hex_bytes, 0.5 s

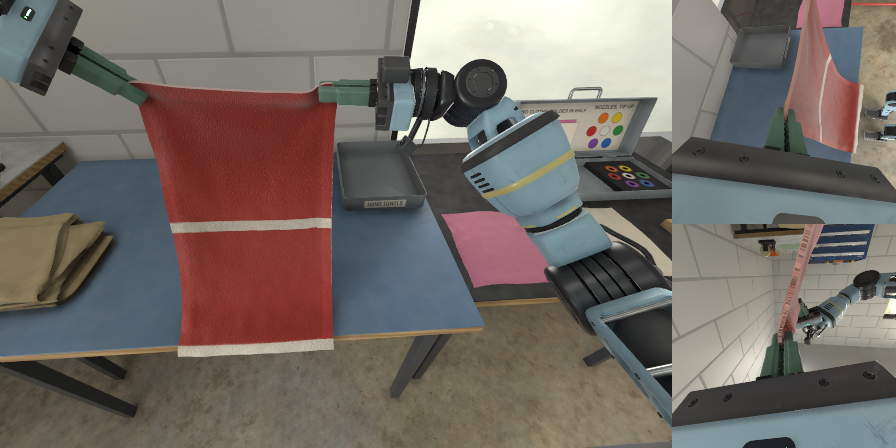R -13 146 425, -100 0 8, -8 21 -97, 4. L -279 137 398, 59 73 35, 8 38 -92, 3. Base. Head -4 45. Camera 1337, 0 71 71, 100 0 0

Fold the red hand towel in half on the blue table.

A335F987787C81E867F2A6806529F37BF7FC7BEFD6800800800800800
